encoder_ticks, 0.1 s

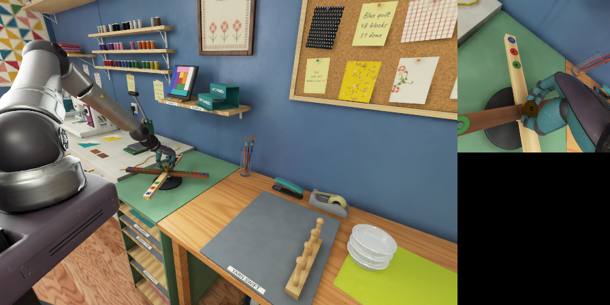R joints -42 67 -37 95 39 5 23, 607 72 849, -1 1 -100, 86 -51 -1, 25, tips 18 23 124, 24 62 126, 7 63 124, -10 43 56, -22 42 51. Torso joints 769. Base. Camera -187 -437 1328, 89 22 -40, 25 -97 2
1574,2805,1622,3127,2496,2102,2305,25,18,23,124,24,62,126,7,63,124,-10,43,56,-22,42,51,769,0,0,2048

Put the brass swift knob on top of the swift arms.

1418,2991,1367,3021,2546,2428,2698,10,15,43,119,22,54,123,7,59,123,-10,43,55,-21,42,51,769,0,0,2048
